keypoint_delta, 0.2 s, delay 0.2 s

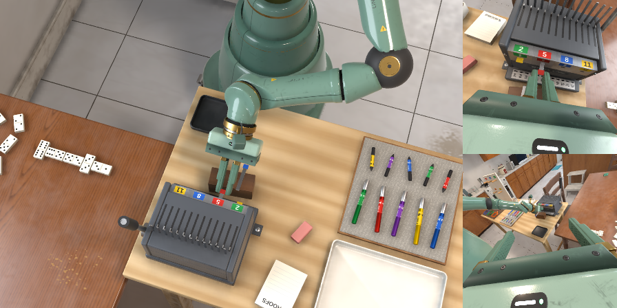R -257 978 985, 35 33 -88, -94 9 -34, 110. L -40 1280 500, -24 65 -72, -95 0 32, 11. Camera 1361, -2 91 41, 100 2 0

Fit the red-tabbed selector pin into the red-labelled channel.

R500500499 L495500483510499496489499503
